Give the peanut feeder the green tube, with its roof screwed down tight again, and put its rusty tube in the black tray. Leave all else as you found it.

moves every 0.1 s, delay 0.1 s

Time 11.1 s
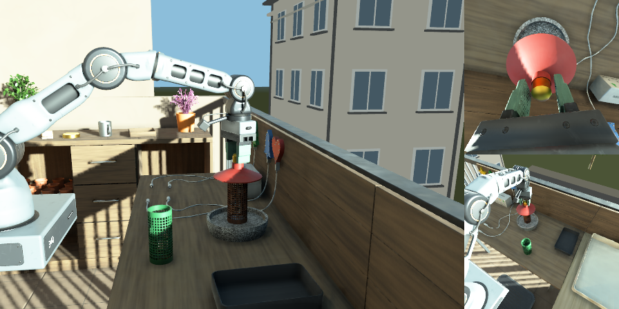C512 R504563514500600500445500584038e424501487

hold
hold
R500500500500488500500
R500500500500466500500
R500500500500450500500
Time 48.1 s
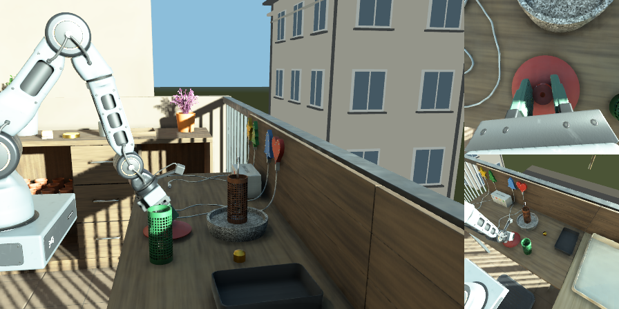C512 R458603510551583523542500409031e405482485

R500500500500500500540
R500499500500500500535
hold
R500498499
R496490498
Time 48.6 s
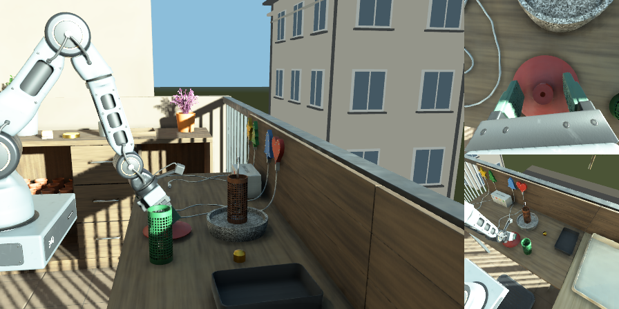C512 R458603510551583523542500409070e404482485

R493480496
R495473496
R502471497500501499500
R517469499500503499500
R531468500501503498500
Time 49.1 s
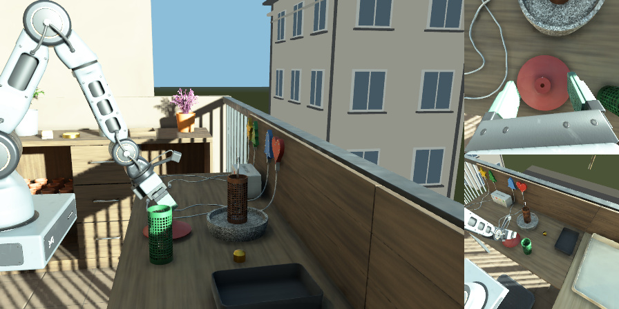C512 R457592509552582523541500409078e394476480

R541470502501503498500
R544473503501504498500
R546475503501504498500
R547478503501503497500
R547482504501502497500
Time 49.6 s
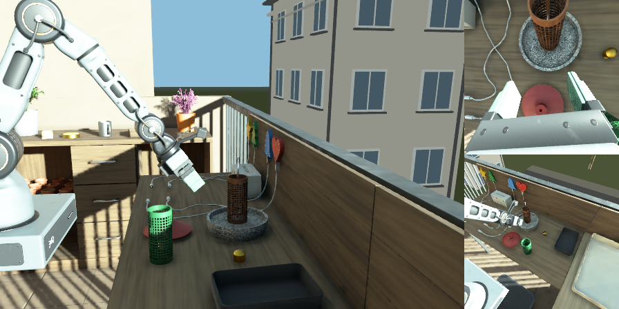C512 R478576510556580521535500406078e394475478

R546485504501502497500
R539491504500502498500
R530498504500502498500
R516501503
R505500501
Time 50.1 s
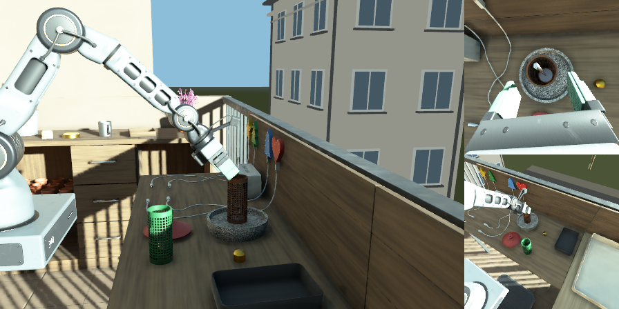C512 R500570512560578519532500405078e405481480

hold
hold
R508508502
R515514504
R516516505
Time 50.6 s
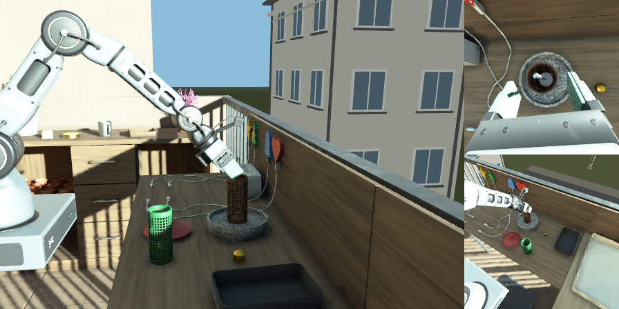C512 R502571513560577520531500405078e407483481

R513512504
R507507502
hold
R500500500
hold
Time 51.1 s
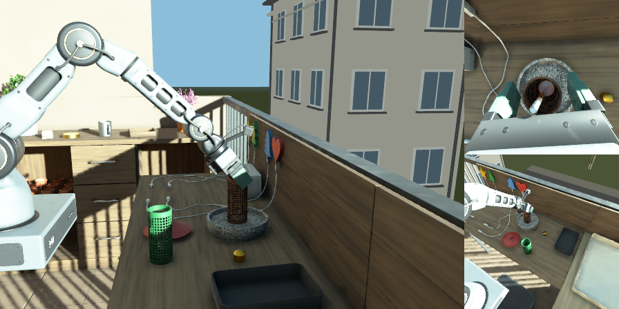C512 R508577515560578519531500405078e413487483

R500500500500499500471
hold
hold
hold
hold
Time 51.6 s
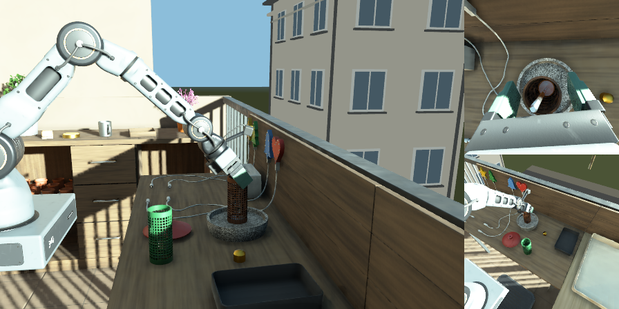C512 R508577515560577520532499405076e413487483

hold
hold
hold
R500498500
R500486500
R500471500501500500490
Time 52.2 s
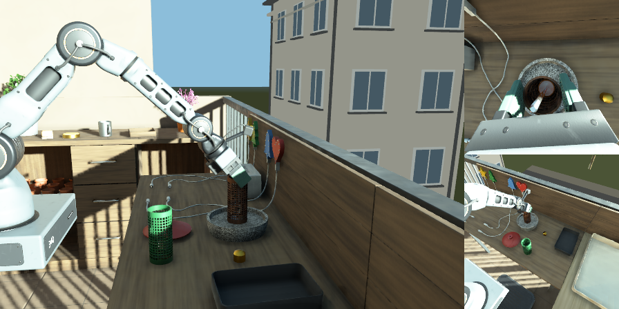C512 R508577515560578520532499405056e413487483

R500457500
R500450500
R500446500
R500446500
R500445500
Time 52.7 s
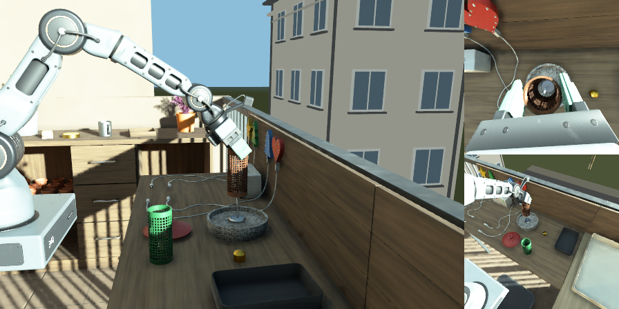C512 R508554515560577521532500405056e404480480

R500447499
R501453496500501500500
R502461490500502500500
R503476476500505500500
R504490462500508500500
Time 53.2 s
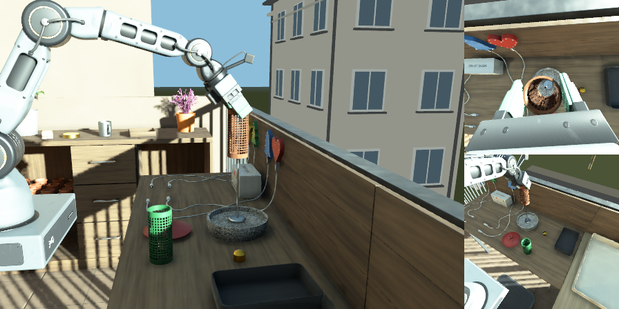C512 R508528513560578520531500405056e397477477

R505504452500509500500
R506513448500510500500
R506519448500510500500
R505522449499510500500
R505523450499510500500
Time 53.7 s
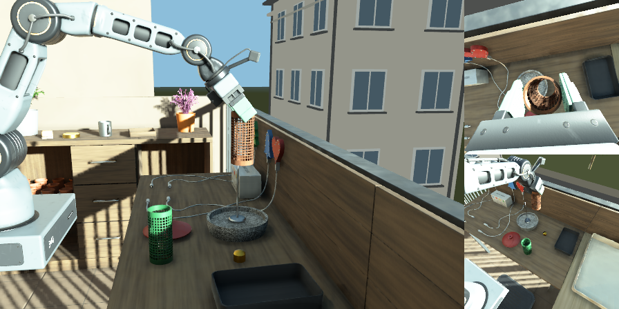C512 R511530488562577510515501401056e396476471

R505524451500510500500
R505526452500510500500
R504528452500510500500
R504528453500509500500
R504529453499509500500
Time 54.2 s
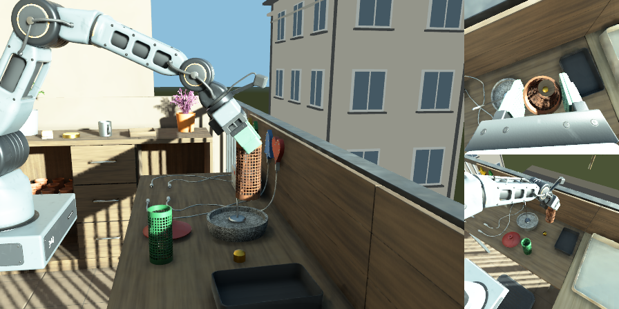C512 R514544461563578498496501400056e401478465

R504530454499509500500
R504530455500509500500
R504530456500508500500
R504529460500507500500
R503527469500506500500
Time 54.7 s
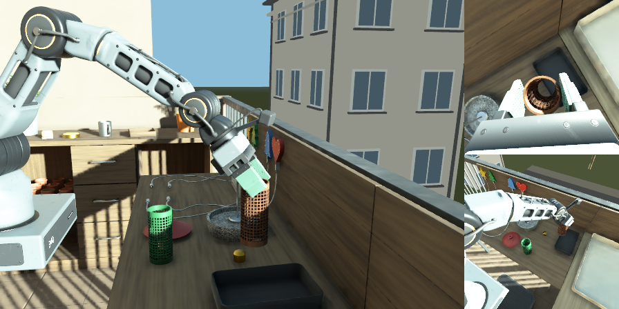C512 R516560436562578488480500402056e410484457

R502523478499504500500
R501513489
R500504497
hold
hold
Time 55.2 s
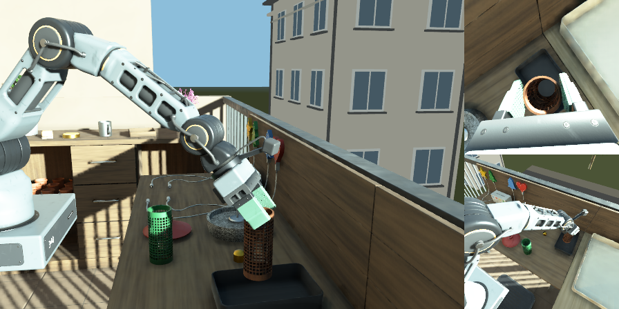C512 R517570426561578484474500403056e415489453

R500511500
R500523500
R500528500
R500525500501501499500
R500518500
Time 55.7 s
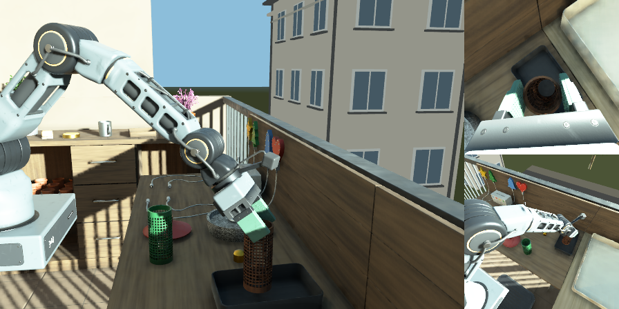C512 R517578426561578484474500403056e418492452

R500512500500500500500
hold
R500501500
hold
hold
R500501500500500500523
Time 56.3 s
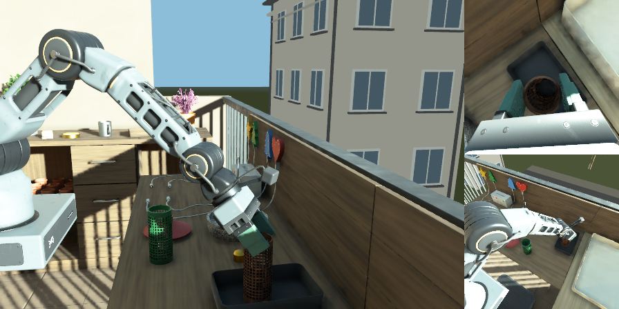C512 R517583426561577484474500404056e420494451

hold
hold
hold
hold
hold
hold
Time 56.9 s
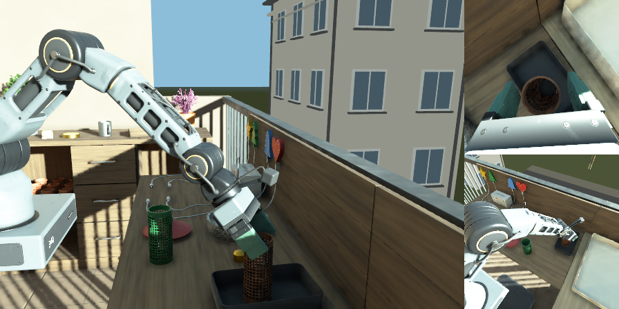C512 R517584426561577484474500404079e420494451

hold
R497493501
R493482502
R487475505
R481475509500499500500
R473480517500498501500
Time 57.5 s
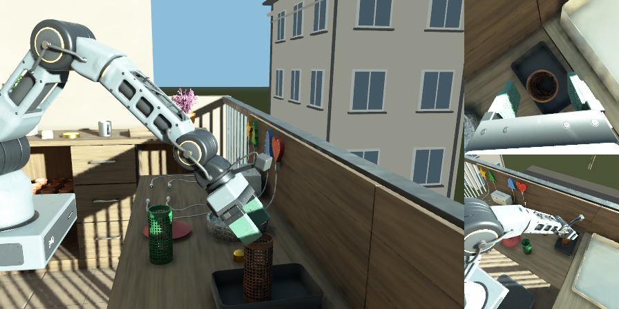C512 R513576427561577484474500403079e416490453

R464486525500497501500
R458491531500496501500
R456495533501495502500
R457499533501495502500
R457501534500494501500
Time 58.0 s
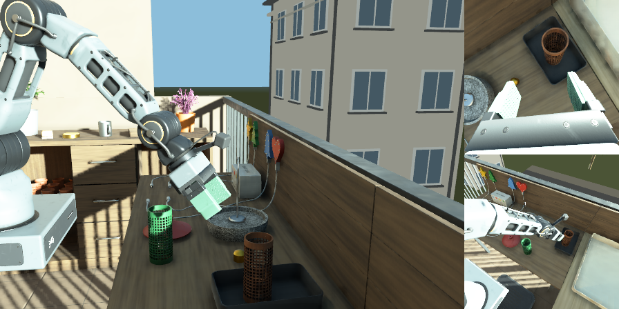C512 R492570442561578488481500402079e399477460

R457502535500493501500
R456504535500493502500
R457506535500493502500
R459508535500492502500
R464510532500492501500
